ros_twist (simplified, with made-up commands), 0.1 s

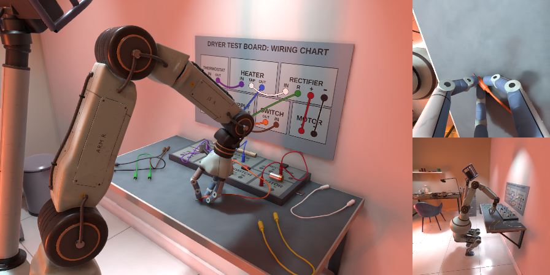R 359 -40 16, -24 25 -94, 65 -68 -34, 10, tips 0 -14 145, 11 6 146, -11 6 146. Base. Camera -222 -545 505, 71 61 -36, 66 -76 1

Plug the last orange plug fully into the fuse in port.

twist: {linear: {x: 0.002, y: 0.002, z: 0.021}, angular: {x: 0.00, y: 0.00, z: 0.00}}
gripper: {position: 0.000}
thumb: {thumb_x: 0.000, thumb_y: 0.000, thumb_z: 0.000}
index: {index_x: 0.000, index_y: 0.000, index_z: 0.000}
middle: {middle_x: 0.000, middle_y: 0.000, middle_z: 0.000}
cmd_vel: {linear: {x: 0.000, y: 0.000}, angular: {z: 0.00}}
